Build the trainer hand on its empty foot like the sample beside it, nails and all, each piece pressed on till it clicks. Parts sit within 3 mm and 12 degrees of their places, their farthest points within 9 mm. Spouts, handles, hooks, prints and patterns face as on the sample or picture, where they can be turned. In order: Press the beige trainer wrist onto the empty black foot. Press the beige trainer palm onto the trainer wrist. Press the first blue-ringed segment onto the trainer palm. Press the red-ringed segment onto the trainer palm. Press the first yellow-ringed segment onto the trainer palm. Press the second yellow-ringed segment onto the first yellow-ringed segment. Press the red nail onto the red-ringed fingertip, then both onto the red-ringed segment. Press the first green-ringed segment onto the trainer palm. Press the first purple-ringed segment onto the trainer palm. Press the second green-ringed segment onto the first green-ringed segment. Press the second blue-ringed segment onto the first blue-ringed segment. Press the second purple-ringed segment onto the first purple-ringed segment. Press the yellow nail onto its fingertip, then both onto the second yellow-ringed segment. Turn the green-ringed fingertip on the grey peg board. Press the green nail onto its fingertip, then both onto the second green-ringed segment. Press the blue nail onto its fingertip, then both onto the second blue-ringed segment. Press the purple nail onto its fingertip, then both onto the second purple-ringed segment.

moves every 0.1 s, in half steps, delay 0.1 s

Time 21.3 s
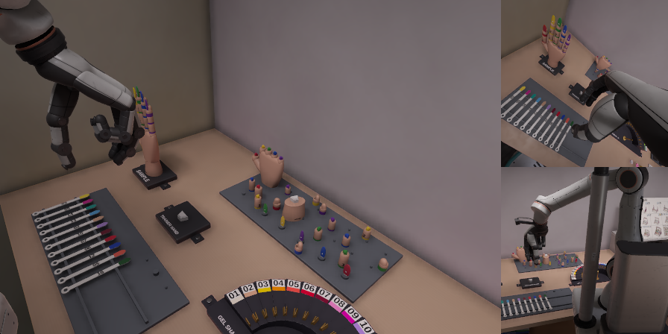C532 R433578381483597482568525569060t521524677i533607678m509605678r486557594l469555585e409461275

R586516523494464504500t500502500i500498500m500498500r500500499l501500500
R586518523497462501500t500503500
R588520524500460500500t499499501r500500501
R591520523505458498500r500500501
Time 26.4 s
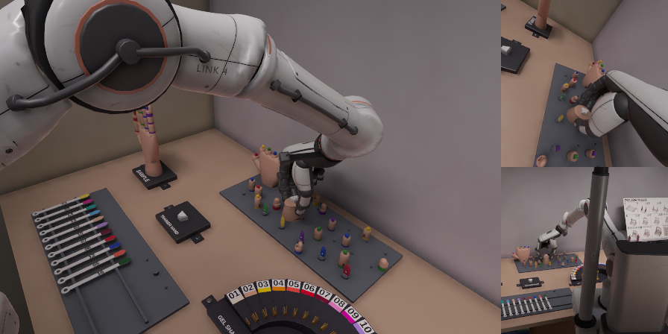C532 R529623407499600500472499596033t521537676i534591678m509592678r486557594l470555585e471513319

Rt502527493i498486496m500489496r500500496l501501496
Rr500500496l501501496
Rr500500496l501501496
Rm499489496r500500496
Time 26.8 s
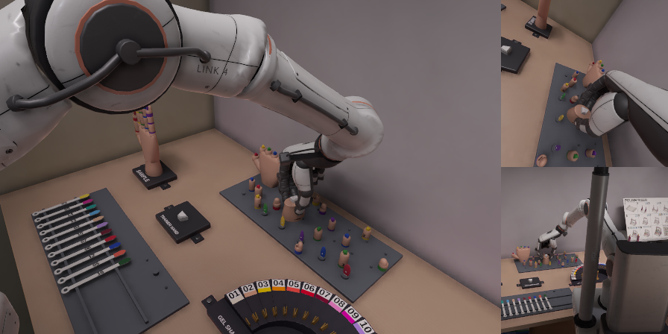C532 R529623406499600500472499596030t521540676i534590678m509592678r486557589l470556580e471513319

R500494500r500501496l500501497
R498480499r500501496l500501497
R496464498
R484450497501504498500i498486496r499501496l500501497
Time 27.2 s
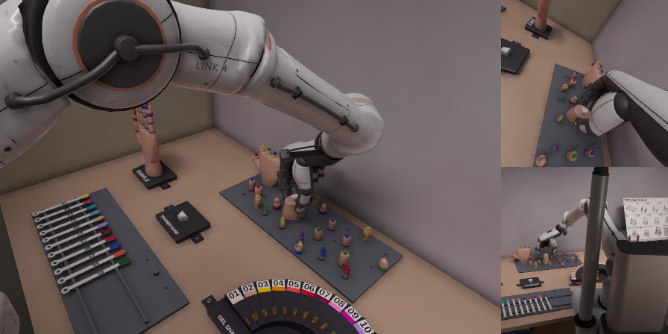C532 R529620407499600500472499596030t521540677i534590678m508591678r486558584l470558575e471512318

R465450495496510498500
R439452494494518499500
R419458493489528499500t503525493r500502498l500501499
R409466493487538499500
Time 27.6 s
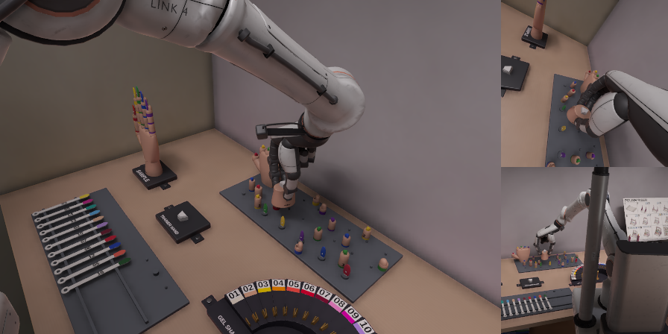C532 R520611406499600497482502598030t521540677i534590678m508591678r486558581l469559573e464499316

R412474494487546499500
R424482493488546501500r499502499
R436488494491544500500
R445492494496542500500
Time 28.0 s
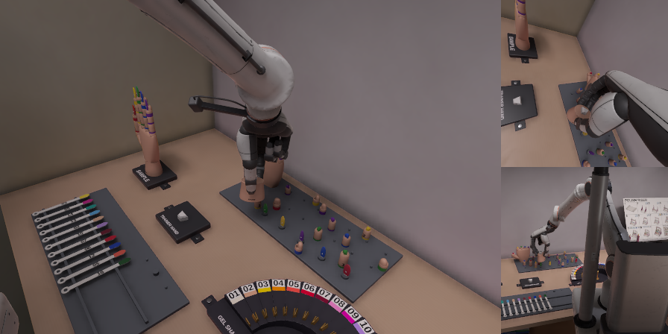C532 R502606404497599489516511598030t521540677i534590678m508591678r486561579l469559572e447483312

R450492494497538501500
R453494491500536500500
R457496493501532498500
R460498495503526499500
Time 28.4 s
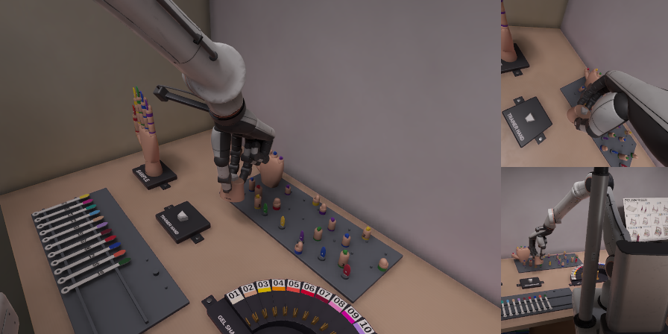C532 R491605402494599490544512589030t521540677i534590678m508591678r485561579l469559572e437476310

R465498495504524497500
R468498494504522497500
R469498495504518497500
R472500494501516498500
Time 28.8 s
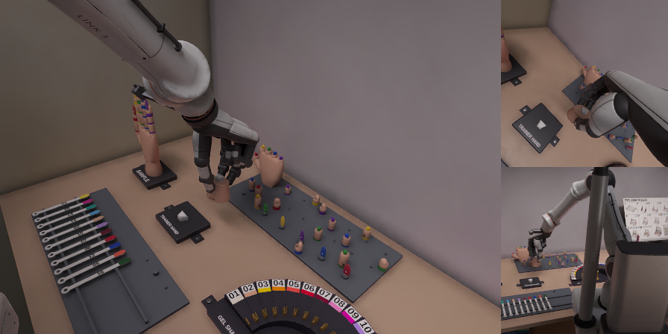C532 R484605402495600494559508580030t521540677i534590678m508591678r485561579l469559572e431473307

R471500495501516498500
R469500496504516497500
R465502495504516495500
R458506491504516495500
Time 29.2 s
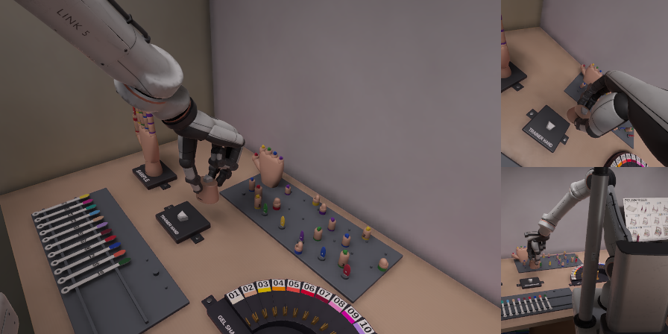C532 R477606401496600496569505573030t521540677i534590678m508591678r485561579l469559572e427471306

R451508492504518495500
R445516494504516497500
R443526493502514496500
R460532492502510496500
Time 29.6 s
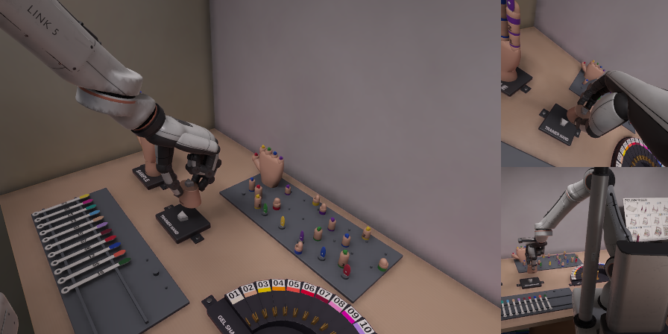C532 R466609400499600499577501564030t521540677i534590678m508591678r485561579l469559572e421470306

R476532495501508498500
R490520498
hold
hold
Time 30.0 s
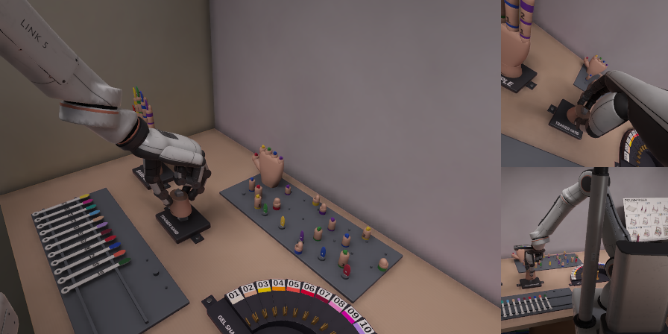C532 R462614400501600500580499560030t521540677i534590678m508591678r485561579l469559572e419472310

hold
hold
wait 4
R502498496
hold
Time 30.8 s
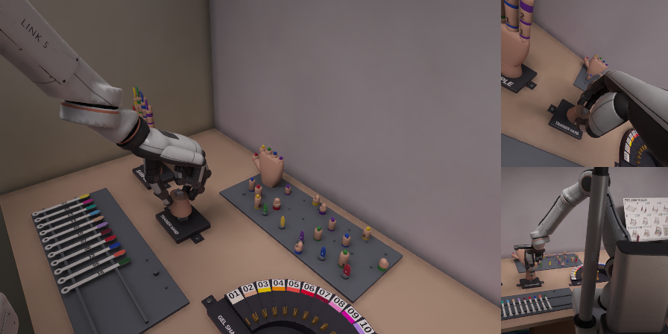C532 R462614400501600500580500560030t521540677i534590678m508591678r485561579l469559572e419472310

Rt504525492i497485495
hold
hold
R500504500502502501500
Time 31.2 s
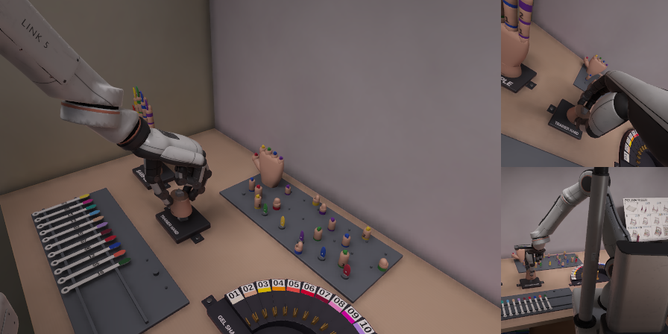C532 R462614400501600500580500560030t522540676i534590678m508591678r485561579l469559572e419472310

R500508500501504503500
R500510500499506502500
R500508500499506502500
R498508499
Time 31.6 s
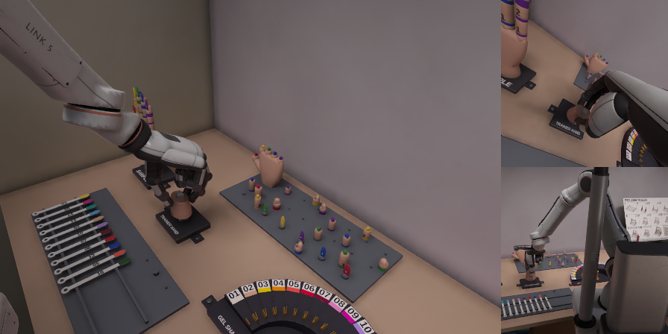C532 R462616400500600500582500558030t522540676i534590678m508591677r485561579l469559572e420473312

R499506497
R499506497
R501506498
R501506498t502525493m500490496
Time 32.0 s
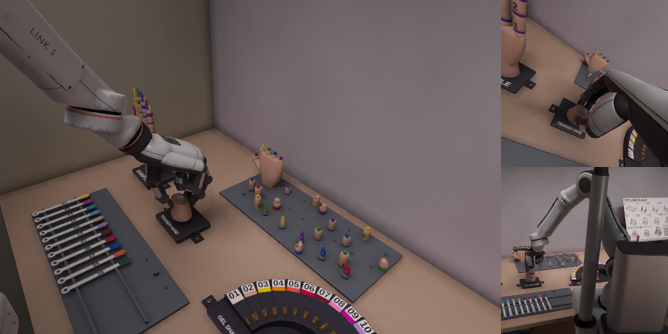C532 R462618400499600499582501557030t522540676i534590678m508591677r485561579l469559572e420474313

R499508497
R499508497
R499508497
hold
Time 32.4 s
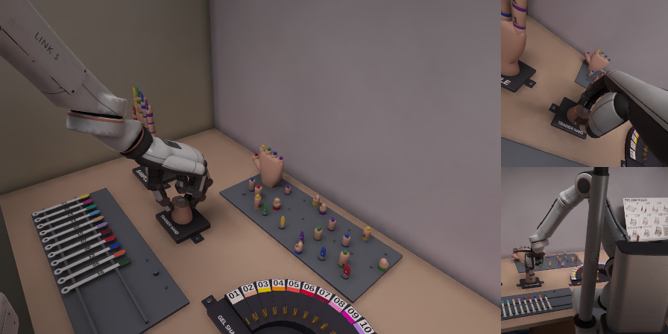C532 R462620400499600500582501557030t522540676i534590678m509591677r485561579l469559572e420475315

hold
hold
R499502497t503530491i497483495m500488496
R499506497t504541485i497477492m500483493
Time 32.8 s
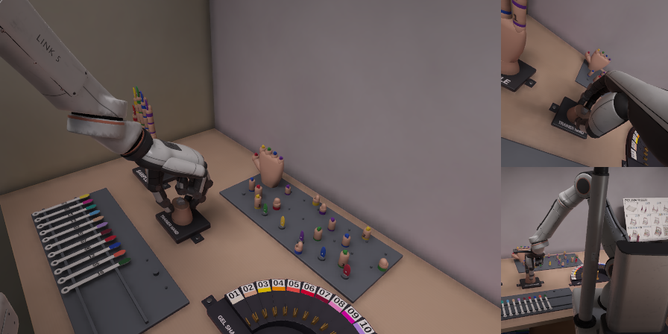C532 R462620400499600500582501557030t522540676i534590678m509591677r485561579l469559572e421475315

R499510497t504542484m499482493
R499516497500500500500t505543483i496476491m499481492
R499522497t505543484
R499528497t505543484i496477492
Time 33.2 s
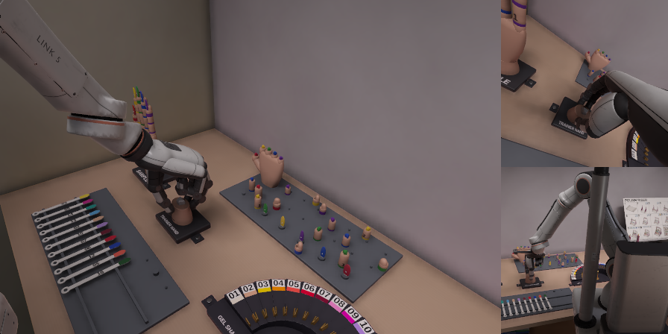C532 R462621400499600500582500557029t521540676i534590678m509591677r485561579l469559572e421475316

R499532497
R499534497
hold
hold
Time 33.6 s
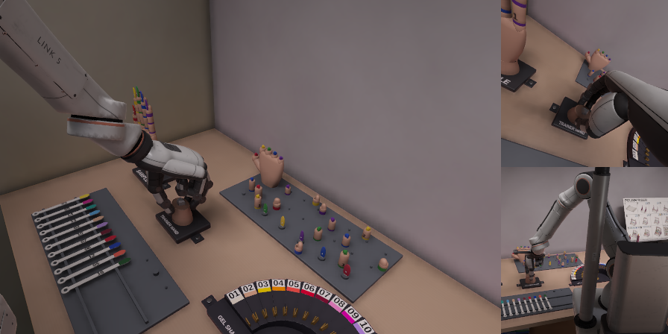C532 R462621400499600501583500556029t521540676i534589678m508590677r485561579l469559572e421475316

hold
R499524497
R497514496
R499506497
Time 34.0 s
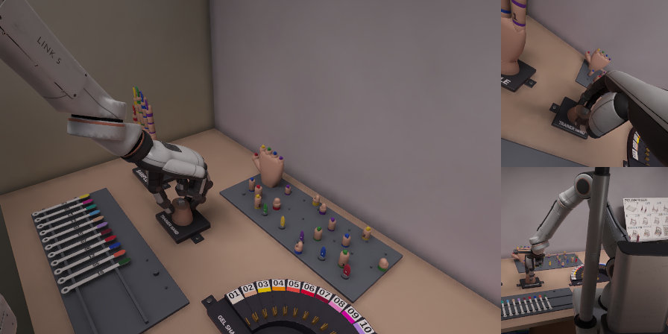C532 R462621400499600500583501556029t521540676i534589678m508591677r485561579l469559572e421475316

R499498497
R499494497
R499492497
hold
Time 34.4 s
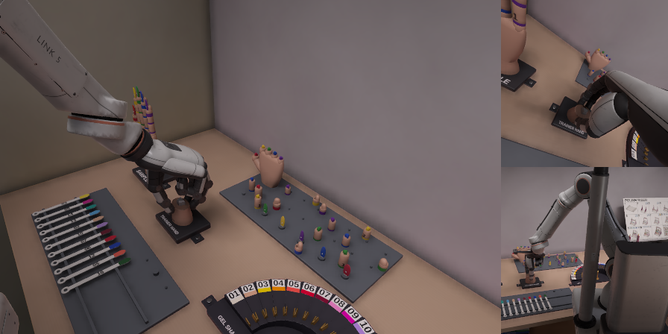C532 R462621400499600500582501557029t521540676i534590678m509591677r485561579l469559572e421475315

hold
hold
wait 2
Rt502522494i498488497m500490496
Rt499500500i500499500m500499500
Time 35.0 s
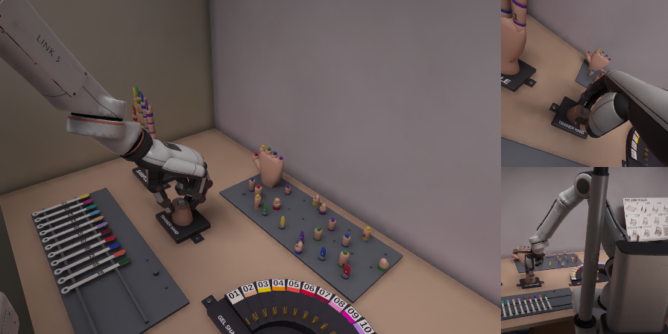C532 R462621400499600500582501557029t521540676i534590678m509591678r485561579l469559572e421475315

Rt500499500i500501500m500501500
Rt500499500i500502500m500502500
Rt500499499i500502499m500502499
Rt500498500i500503500m500502500
